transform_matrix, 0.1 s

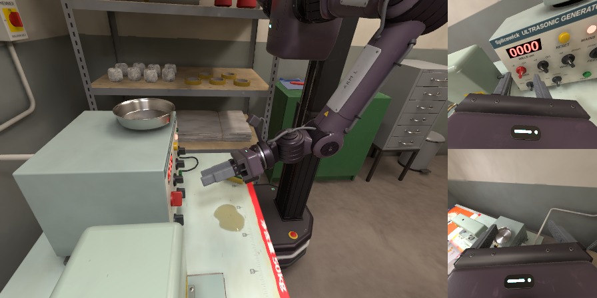R 485 71 633, 75 53 -39, 54 -84 -11, 110. L 407 525 180, 94 12 -32, -2 -92 -39, 47. Camera 427 937 503, -12 -85 -51, -99 11 5
right matrix: 0.385 0.538 0.750 0.485 0.132 -0.837 0.532 0.071 0.913 -0.106 -0.393 0.633; gripper: 0.110
left matrix: 0.341 -0.018 0.940 0.407 -0.377 -0.919 0.119 0.525 0.861 -0.395 -0.320 0.180; gripper: 0.047

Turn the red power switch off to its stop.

right matrix: 0.386 0.537 0.750 0.488 0.132 -0.837 0.532 0.071 0.913 -0.106 -0.394 0.632
left matrix: 0.295 -0.004 0.956 0.422 -0.450 -0.883 0.135 0.533 0.843 -0.470 -0.262 0.155; gripper: 0.038
